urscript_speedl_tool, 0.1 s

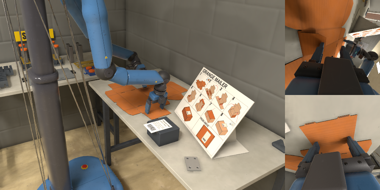R 88 707 1251, -14 97 22, -84 0 -55, 94. L 42 663 1517, 44 59 -68, 32 -81 -49, 55. Base. Camera 725, 1 44 90, 100 -3 0

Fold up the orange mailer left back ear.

speedl(in_tool([0.000, 0.000, 0.000, 0.00, 0.00, 0.00]), a=5) # right
rq_move(0) # right
speedl(in_tool([-0.003, -0.015, -0.155, 0.37, -0.03, -0.03]), a=5) # left
rq_move(106) # left
set_base([0.000, 0.000, 0.00])
